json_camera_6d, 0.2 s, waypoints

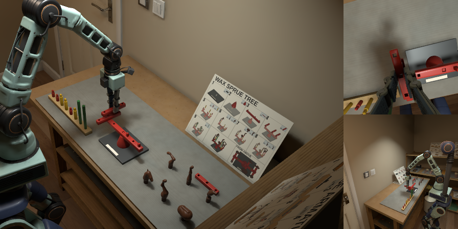R -253 -34 1626, -7 77 64, 67 51 -54, 17. Base. Camera 1164, 8 -77 -63
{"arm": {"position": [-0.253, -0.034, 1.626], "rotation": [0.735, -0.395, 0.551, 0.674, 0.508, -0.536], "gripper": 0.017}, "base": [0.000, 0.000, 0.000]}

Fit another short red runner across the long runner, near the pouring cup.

{"arm": {"position": [-0.228, -0.006, 1.591], "rotation": [0.741, -0.385, 0.550, 0.668, 0.507, -0.545], "gripper": 0.000}, "base": [0.000, 0.000, 0.000]}
